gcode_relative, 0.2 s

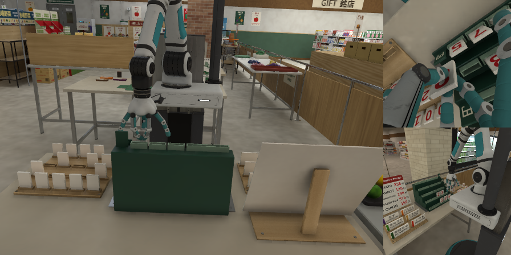R 420 -98 144, -1 0 -100, 100 1 -1, 6, tips 0 -11 146, 91 -30 144, 7 9 146, -6 9 146, -90 -29 145. Base. Camera 1388 75 531, -94 1 -34, -1 100 4

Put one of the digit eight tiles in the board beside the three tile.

G91 G1 X31.5 Y17.9 Z-5.8 A0.0 B0.0 C0.0 S0.0
